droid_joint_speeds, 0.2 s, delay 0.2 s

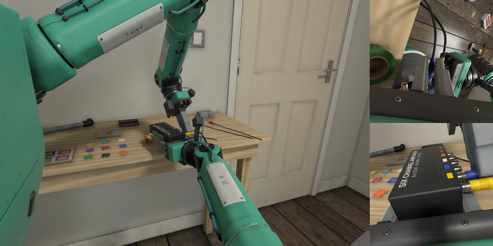R joints 55 -17 -81 65 -52 27 -77, 421 447 47, -25 97 -7, 97 25 0, 60. L joints 121 2 126 105 73 87 103, 486 450 75, 16 -60 -79, 20 -76 62, 10. Torso joints 518. Camera 246 -203 324, 32 90 -31, 94 -33 0

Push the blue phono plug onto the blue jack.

[0.00, 0.00, 0.00, 0.00, 0.00, 0.00, 0.00, 0.55, 0.01, 0.00, 0.00, 0.01, 0.00, 0.00, 0.00, 1.00, 0.000]
